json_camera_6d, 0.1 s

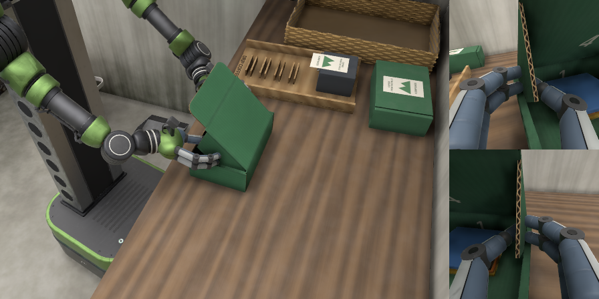R -24 16 1020, 95 29 -8, -26 64 -73, 1, tips 0 -10 145, 12 8 146, -12 7 144. L 58 -133 1158, 83 44 -35, -55 74 -39, 0, tips 0 8 143, 12 -10 144, -12 -7 144. Base. Camera 1687, 0 -67 -74
{"right": {"position": [-0.024, 0.016, 1.020], "rotation": [0.158, -0.716, -0.680, -0.255, 0.635, -0.729], "gripper": 0.001, "thumb": [0.000, -0.010, 0.145], "index": [0.012, 0.008, 0.146], "middle": [-0.012, 0.007, 0.144]}, "left": {"position": [0.058, -0.133, 1.158], "rotation": [-0.086, -0.512, -0.855, -0.550, 0.739, -0.388], "gripper": 0.000, "thumb": [0.000, 0.008, 0.143], "index": [0.012, -0.010, 0.144], "middle": [-0.012, -0.007, 0.144]}, "base": [0.000, 0.000, 0.000]}

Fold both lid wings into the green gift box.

{"right": {"position": [-0.041, 0.008, 1.024], "rotation": [0.159, -0.721, -0.674, -0.248, 0.632, -0.734], "gripper": 0.005, "thumb": [0.000, -0.013, 0.144], "index": [0.012, 0.010, 0.145], "middle": [-0.012, 0.012, 0.145]}, "left": {"position": [0.059, -0.128, 1.162], "rotation": [-0.089, -0.504, -0.859, -0.557, 0.740, -0.377], "gripper": 0.000, "thumb": [0.000, 0.002, 0.140], "index": [0.012, 0.002, 0.140], "middle": [-0.012, -0.006, 0.144]}, "base": [0.000, 0.000, 0.000]}
